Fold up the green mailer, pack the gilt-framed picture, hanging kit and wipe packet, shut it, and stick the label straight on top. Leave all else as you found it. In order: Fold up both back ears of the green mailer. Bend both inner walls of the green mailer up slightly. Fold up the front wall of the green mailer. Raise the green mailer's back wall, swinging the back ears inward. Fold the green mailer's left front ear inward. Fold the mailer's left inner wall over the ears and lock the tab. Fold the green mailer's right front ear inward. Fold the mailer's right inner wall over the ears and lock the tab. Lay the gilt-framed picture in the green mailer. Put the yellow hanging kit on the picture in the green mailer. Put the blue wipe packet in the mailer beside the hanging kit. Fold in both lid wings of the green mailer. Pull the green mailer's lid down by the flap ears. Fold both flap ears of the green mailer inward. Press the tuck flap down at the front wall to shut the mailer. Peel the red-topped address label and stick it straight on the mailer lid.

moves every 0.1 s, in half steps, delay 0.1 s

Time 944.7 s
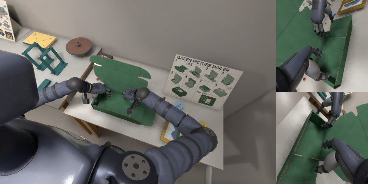C558 R497690352518598510420509559076t515503624i521591625m504597625r487606622l473602603e566627281 L450690359497600500410497457064t515493624i524414625m507413625r490460566l478461560e355654323

R507500489503512508500r500494500l499496502 L515498510500536498500
R509500489505510507500r500494500l500496502 L513498510500536498500
R509500489505510507500m500499500r500494500l500496502 L515498510500536498500
R507500489503512508500r500494500l500496502 L515498510500538498500
R509500491503512506500r500494500 L515498510498538498500
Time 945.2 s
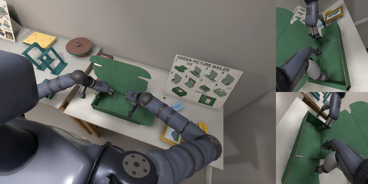C558 R499690350512599512426501567073t515503624i521591625m504591625r488597622l472596606e569628274 L454690362498600501401499490064t515493624i524414625m507413625r490460566l478461560e358650332

R508500487503514508500l500498501 L515498510498536498500
R508500483503518508500 L515500510500536498500
R505502473503524506500 L513504508500532498500
R503500463504532503500 L509510505500524500500
R500500458504536501500e496520458 L504514501500514500500
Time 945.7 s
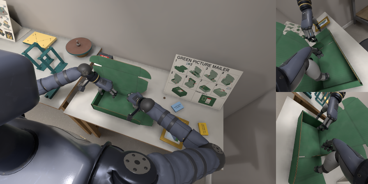C558 R501690344508599513440494580073t515503624i521591625m504591625r488591622l472593608e570632263 L459690365500600500403500525064t515493624i524414625m507413625r490460566l478461560e366647340

R500502456502536500500 L502514502
R498502456502536498500 L500516500
R498502456502538498500 L500516500
R498500458502538498500 L500516500
R498502458500538498500 L502516500
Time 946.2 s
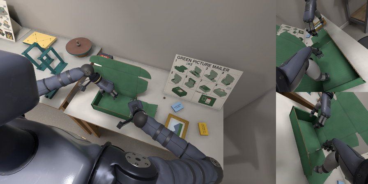C558 R501690334512598513467492594073t515503624i521591625m504591625r488591622l472593608e567637255 L459694365500600500404500529064t515493624i524414625m507413625r490460566l478461560e367648340

R498502456500538498500 L502516498
R496502456502536498500 L500516498
R498502456502536498500 L500516500
R498502456500536498500 L500516500
R498500458500538498500 L500516500
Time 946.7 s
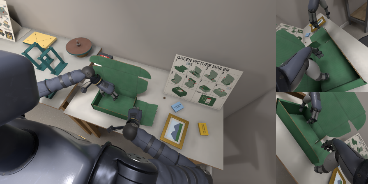C558 R501690322517598509501491600073t515503624i521591625m504591625r488591622l472593608e561646248 L460698365500600500404500529064t515493624i524414625m507413625r490460566l478461560e368649338

R498502458502536498500e468530486 L500520500
R497502464502530500500 L500532500
R498502472500524500500 L500548500
R500502484500514498500 L500558500
L500560500
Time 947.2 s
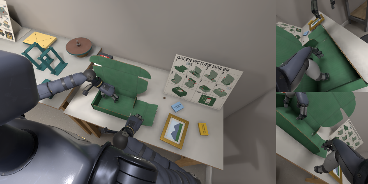C558 R501690312519598505531489594073t515503624i521591625m504591625r488591622l472593608e553653244 L460706365500600500404500529064t515493624i524414625m507413625r490460566l478461560e369651337

L500546500
L500530498
L498528498
L496536499
L494538501t500497500i500498501
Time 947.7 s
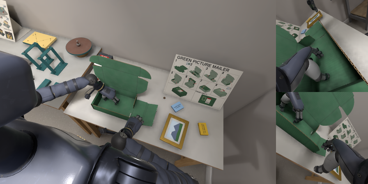C558 R501690311520598505533489594073t515503624i521591625m504591625r488591622l472593608e552653243 L460714365501600501404501529065t515495624i523415625m507415625r490460566l478461560e371654335

Lm499496501
Lt499495501i500497501
Li500496501m499496501
R501500506 Lt499494501
Li500495500m500496501
Lt498493500
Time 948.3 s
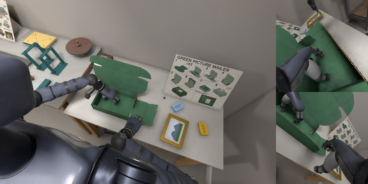C558 R501690310520598505533489594073t515503624i521591625m504591625r488591622l472593608e552654243 L460714365501600500404501529066t516495624i524416626m506414625r490460566l478461560e372654335

Rt500496500i501504500m500502500r500493499l500498501 Li499495500
Rt500491500i502510500m501507501r500469490l502480503 Li499495500
Rt500487499i502512500m502512501r502452467l506455491 Lt497493500
Rt500489499i502507500m502512500r502461451l507449464 Li499495500
Ri501505499m501508499l503471453 Lt497492501m500497502
